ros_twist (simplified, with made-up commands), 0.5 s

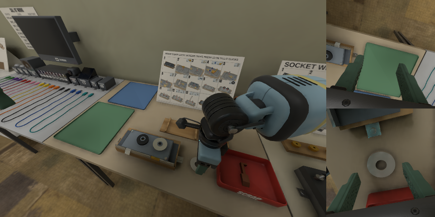R 384 -138 52, 0 1 -100, 94 -35 0, 69. L 403 301 305, 1 -1 -100, 33 95 0, 54. Base. Camera 223 -4 420, 76 -4 -65, -5 -100 0

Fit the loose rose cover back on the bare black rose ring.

right_twist: {linear: {x: 0.000, y: -0.001, z: -0.031}, angular: {x: 0.00, y: 0.00, z: 0.00}}
right_gripper: {position: 0.069}
left_twist: {linear: {x: 0.000, y: 0.000, z: 0.000}, angular: {x: 0.00, y: 0.00, z: 0.00}}
left_gripper: {position: 0.054}
cmd_vel: {linear: {x: 0.000, y: 0.000}, angular: {z: 0.000}}
